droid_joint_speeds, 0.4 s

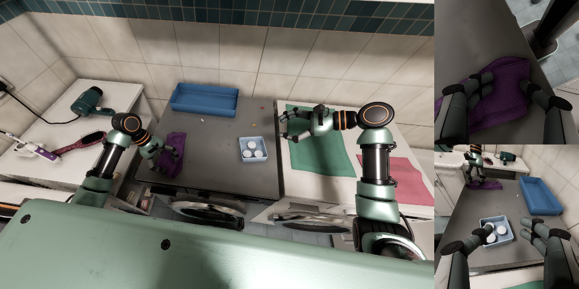R joints 19 27 103 84 -92 21, 516 -172 1035, 17 83 -53, 98 -8 20, 46, tips 0 -32 145, 12 31 147, -12 30 147. L joints 1 29 112 57 -110 -8, 380 256 874, -12 -40 -91, -88 46 -8, 46, tips 0 32 145, 12 -31 147, -12 -31 146. Torso joints 735. Base. Head 9 57. Camera 121 10 1483, 53 8 -84, 15 -99 0

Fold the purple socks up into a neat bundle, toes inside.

[0.00, 0.00, 0.00, 0.00, 0.00, 0.00, 0.63, 0.000, 0.000, 0.000, 0.000, 0.000, 0.000, 0.000, 0.000, 0.000, 0.00, 0.01, 0.00, 0.01, 0.02, -0.01, 0.77, 0.000, -0.030, -0.001, 0.000, 0.030, 0.000, 0.000, 0.027, -0.001, 0.000, 0.000, 0.000, 0.000, 0.00, 0.00]
